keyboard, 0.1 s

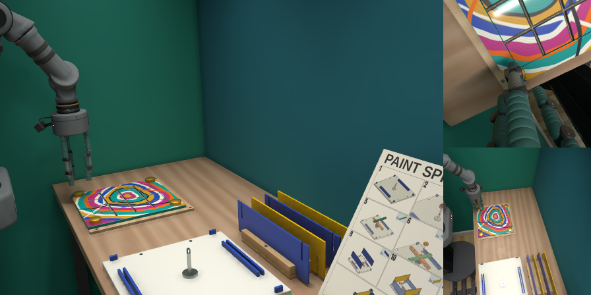R -449 449 1346, 0 100 0, 67 0 -75, 47. Base. Camera 522, -1 27 96, 100 5 0

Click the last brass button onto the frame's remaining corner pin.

> d3 r17 w2 z39
